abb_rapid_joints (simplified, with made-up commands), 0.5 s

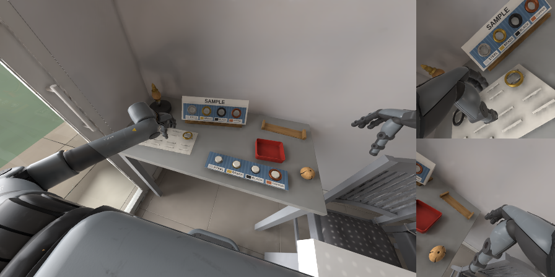R joints 38 111 -42 103 -79 47 -166, 533 -396 253, -1 1 -100, 100 -3 -1, 96, tips 17 -13 122, 29 106 123, 6 107 124, -18 107 121. L joints 2 68 -21 119 37 -58 45, 536 340 65, -1 -1 -100, -100 -2 1, 60, tips 17 -8 124, 27 -85 125, 6 -85 125, -13 -40 67. Torso joints 696. Base. Camera 123 20 595, 61 17 -78, 26 -96 0
T_ROB_R: MoveAbsJ [37.8,111.0,-42.0,103.2,-79.1,46.5,-165.6], v10, fine, tool0;
T_ROB_R: g_MoveTo 96.0;
T_ROB_R: Set_thumb [16.7,-13.5,121.5];
T_ROB_R: Set_index [29.1,106.5,123.3];
T_ROB_R: Set_middle [5.6,106.9,124.4];
T_ROB_R: Set_ring [-18.0,106.7,120.7];
T_ROB_L: MoveAbsJ [2.5,67.7,-20.7,119.1,37.2,-57.9,44.7], v10, fine, tool0;
T_ROB_L: g_MoveTo 60.4;
T_ROB_L: Set_thumb [17.2,-8.3,124.0];
T_ROB_L: Set_index [27.0,-85.1,124.7];
T_ROB_L: Set_middle [5.6,-85.4,124.8];
T_ROB_L: Set_ring [-13.1,-40.3,66.5];
Set_torso [696.2];
Set_base [0.0,0.0,0.0];

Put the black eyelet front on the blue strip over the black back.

T_ROB_R: MoveAbsJ [37.8,111.0,-42.0,103.2,-79.2,46.5,-165.6], v10, fine, tool0;
T_ROB_R: Set_thumb [16.8,-13.6,122.1];
T_ROB_R: Set_index [29.5,106.4,123.4];
T_ROB_R: Set_middle [5.6,107.1,124.4];
T_ROB_R: Set_ring [-18.4,106.8,120.7];
T_ROB_L: MoveAbsJ [1.7,73.1,-15.5,102.9,54.6,-47.0,27.0], v300, fine, tool0;
T_ROB_L: g_MoveTo 60.3;
T_ROB_L: Set_thumb [17.2,-8.4,124.0];
T_ROB_L: Set_index [26.8,-84.9,124.7];
T_ROB_L: Set_middle [5.6,-85.9,124.8];
T_ROB_L: Set_ring [-13.2,-40.3,66.6];
